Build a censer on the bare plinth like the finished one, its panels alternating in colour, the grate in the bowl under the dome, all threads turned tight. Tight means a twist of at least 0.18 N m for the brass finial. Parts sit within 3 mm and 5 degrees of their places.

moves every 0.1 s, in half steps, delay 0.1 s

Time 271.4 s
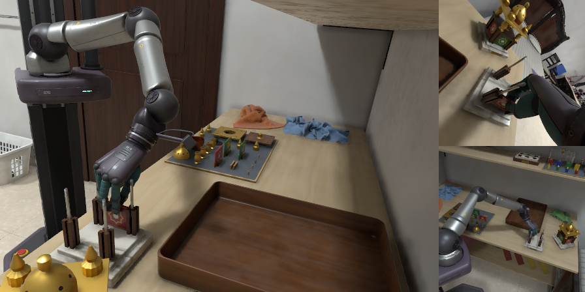C523 R453601391479598501460492409000t515538624i524552626m507554626r490542556l478541551e443512491

R496498501500498498500
R496498501500494498500m500495498
R496498501500492498500t502510497
Rt502507498i499496499m500497499
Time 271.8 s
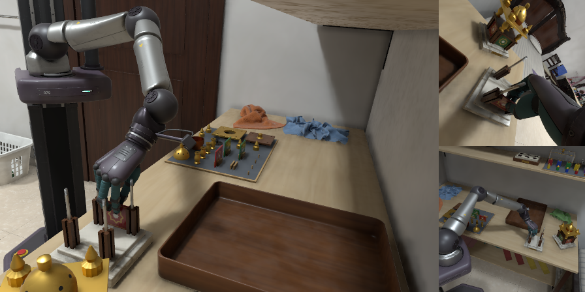C523 R452601391479598500462492408000t515538624i524552625m506554626r490543556l479541551e443511491

hold
Rl500500501
Ri499495498r500499501
hold
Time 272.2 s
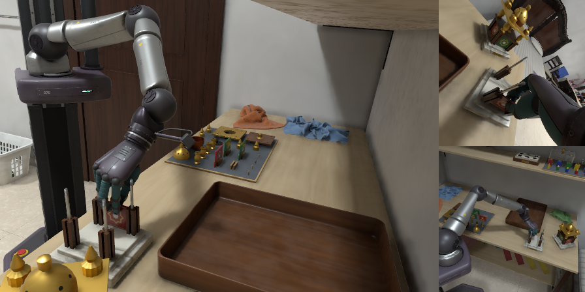C523 R452601391479598500463492407000t515538624i524552626m506554626r490543557l478541551e443511492

hold
hold
hold
hold
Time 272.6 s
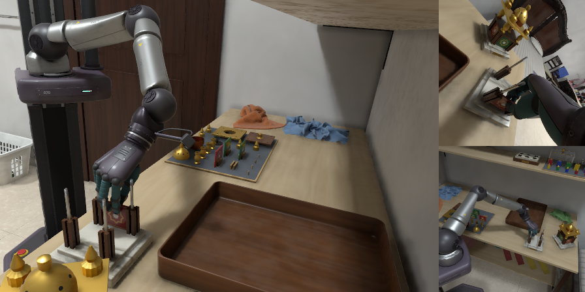C523 R452601391479598500463492407000t515538624i524552626m506554626r490542557l478541552e443511492

hold
Rt501504499i499498499m500499499
Rt500501500i500499500m500499500
Rt500498500i500502500m500502500
Rt500496500i500504500m500504500
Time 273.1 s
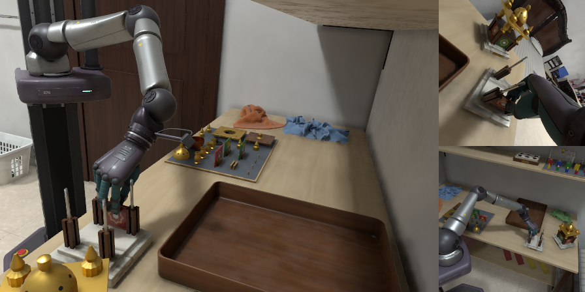C523 R452601391479598500463492407002t515536624i524553626m506554626r490542557l478541552e443511492

Rt500492500i499508499m500509500r500500502l500499502
Ri500510500m500507500l501498504
Rt500498500i500507500r500498506l501497505
Ri500503500l500499507
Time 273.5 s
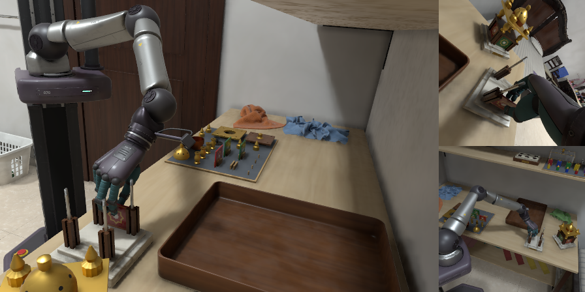C523 R452601391479598500463492407017t515530624i524561625m506562626r490542559l479540554e443511492

Rr500499504
Rl500500502
Rr500500502
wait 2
R498476500
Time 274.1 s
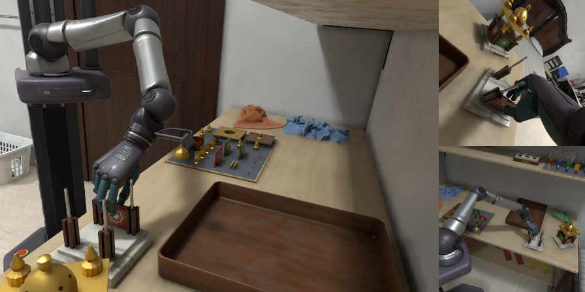C523 R452601391480598500463492407016t515531624i524562625m506563626r490540565l479539559e443511492

R498448500
R498410500
R498382502
R499364506
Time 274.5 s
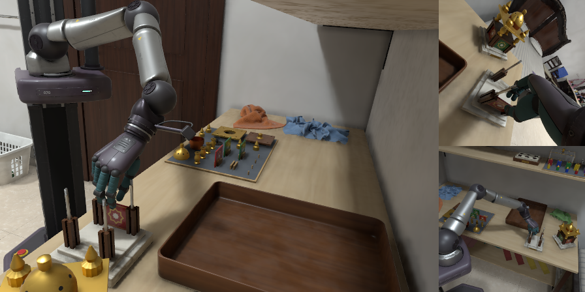C523 R452594391480598500463492407016t515531624i524562625m506563626r490540566l479539559e442507493

R502362516500498500500
R512388541500488502500e481432551
R524422569500476502500e484438573
R537466600502464502500e485446593
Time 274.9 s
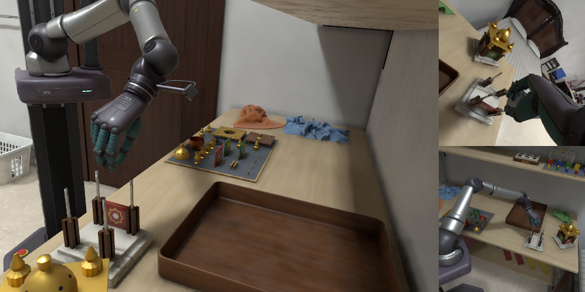C523 R453573393480598499465492407016t515531624i524562625m506563626r490540566l479539559e438494497

R545496619502458502500
R549516630502456500500
R554524634502456500500
R556526633504456499500
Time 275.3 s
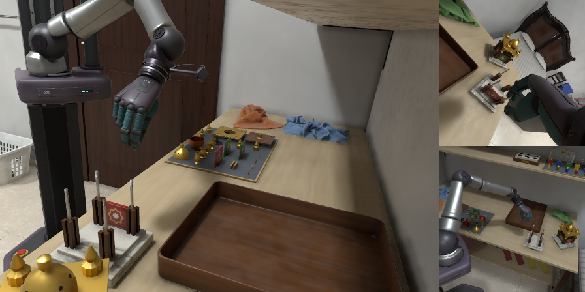C523 R461570410479598496486493401016t515531624i524562625m506563626r490540566l479539559e435485513

R560526633504456501500
R561526631504456501500
R563524630502456500500
R565524630502456500500
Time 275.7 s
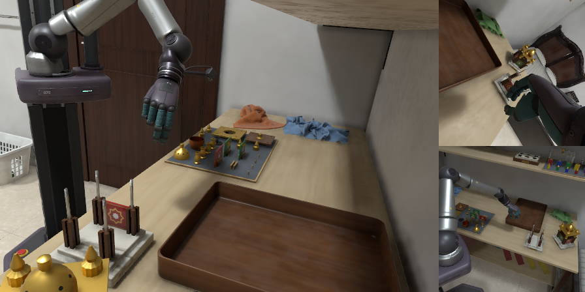C523 R470574432480598492511494401016t515531624i524562625m506563626r490540566l479539559e431481528

R567524630502456500500
R569524625504456499500
R571526625504456499500
R572526623504454499500
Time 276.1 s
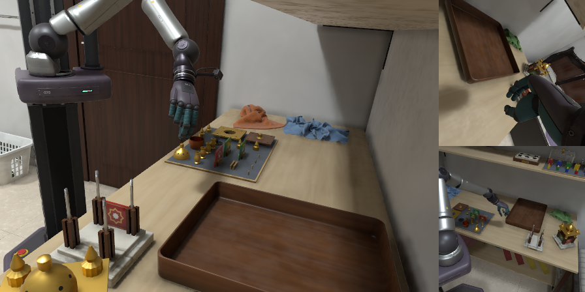C523 R482578453483598489536495407016t515531624i524562625m506563626r490540566l479539559e428480538

R575526625502452500500
R576524622502452502500
R578524620504452501500
R580524620504454499500
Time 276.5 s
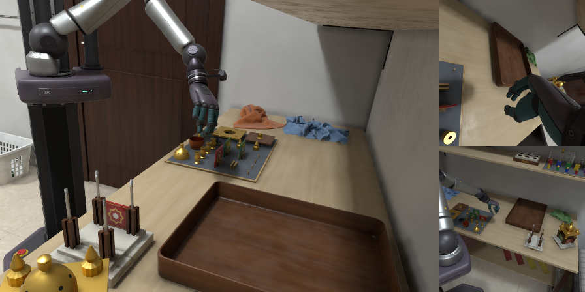C523 R496583476486598485562497421016t515531624i524562625m506563626r490540566l479539559e426481545

R582524618504454499500
R582524618502454500500
R583524615504454499500
R585524613504454499500
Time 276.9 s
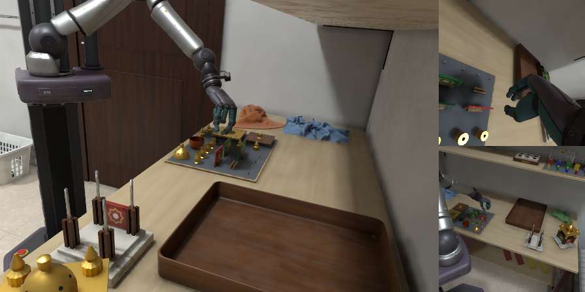C523 R508587493489598484578499438016t515531624i524562625m506563626r490540566l479539559e426483547

R584526609504456499500
R579528598502460500500
R564534582502468500500
R542540555502478498500
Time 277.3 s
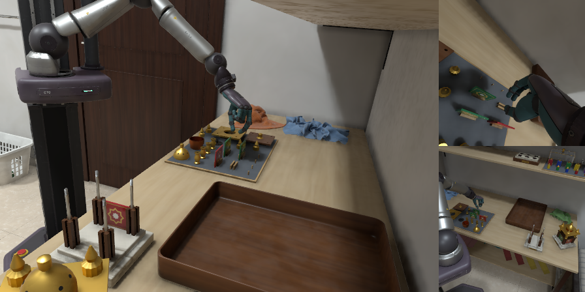C523 R523592511493598483591500459016t515531624i524562625m506563626r490540566l479539559e430488546

R520542529
R506532511
hold
hold
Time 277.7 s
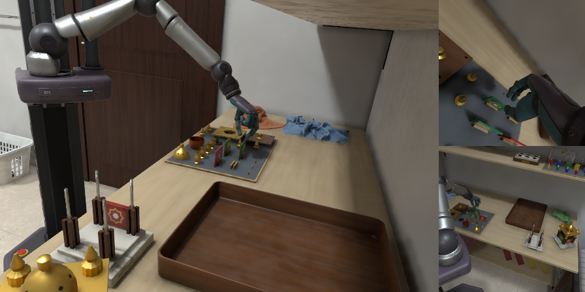C523 R528598518495598483595500468016t515531624i524562625m506563626r490540566l479539559e434494545

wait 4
R498498498
hold
hold
R498510500
R498520500
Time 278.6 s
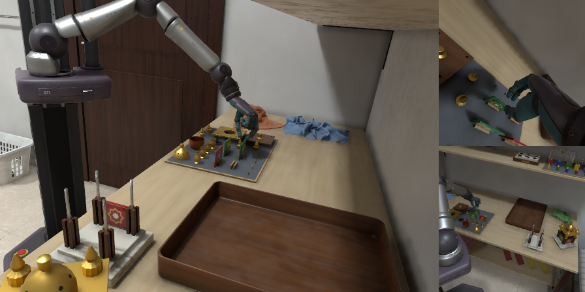C523 R529599518495598483595499468016t515531624i524562625m506563626r490540566l479539559e434494545

R498530500500500502500
R498534500
R496534501
R496530501
